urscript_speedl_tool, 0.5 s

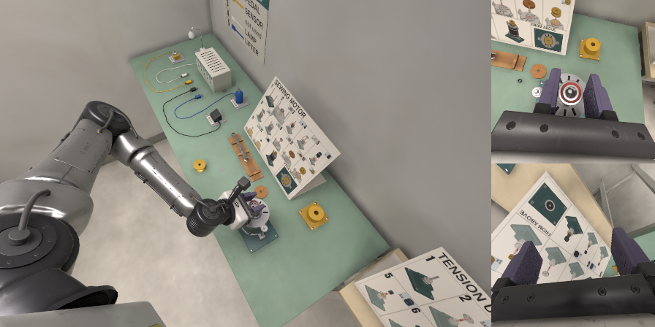R 479 623 -310, 12 98 13, -99 13 -2, 94. L 26 650 226, 72 55 41, 50 0 -87, 34. Base. Head 45 61. Camera 1732, 0 88 48, 100 0 0

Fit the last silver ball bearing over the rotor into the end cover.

speedl(in_tool([0.000, 0.000, 0.000, 0.00, 0.00, 0.00]), a=5) # right
rq_move(0) # right
speedl(in_tool([-0.025, 0.000, 0.027, 0.01, 0.00, 0.00]), a=5) # left
rq_move(255) # left
set_base([0.000, 0.000, 0.000])
set_head([0.00, 0.00])
